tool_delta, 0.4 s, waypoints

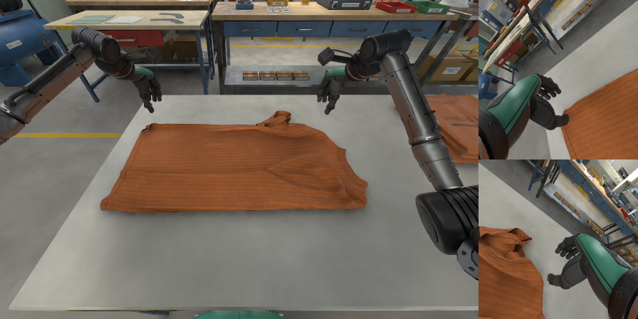R 269 310 520, -1 100 3, 1 -3 100, 50, tips 15 14 124, 21 79 125, 4 79 125, -13 80 122, -28 82 109. L -273 314 532, 1 100 1, 0 1 -100, 50, tips 15 -15 124, 21 -79 125, 4 -79 125, -13 -80 122, -28 -81 109. Base. Head 0 36. Camera 420, 0 74 67, 100 0 0

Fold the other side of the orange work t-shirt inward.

R586552537504500499501t500500500i500500500m500500500r500500500l500500500 L494499555495500500501t500500500i500500500m500500500r500500500l500500500 B500500500 E500500
